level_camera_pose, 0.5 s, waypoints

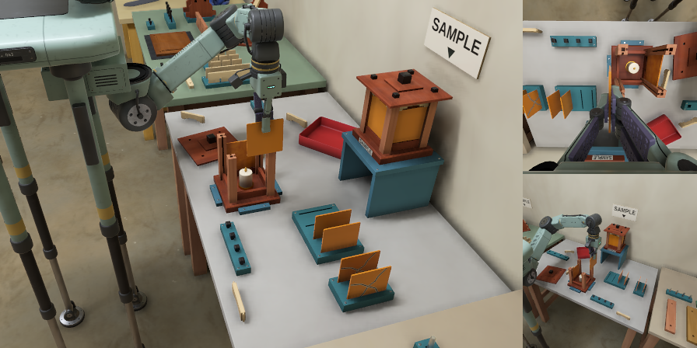R 19 594 1016, 2 100 0, -30 1 95, 2. Base. Camera 859, 1 59 81, 100 -2 0
R505649504502600500470501595002 B500500500

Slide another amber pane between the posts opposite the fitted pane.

R496650509500600500470500595000
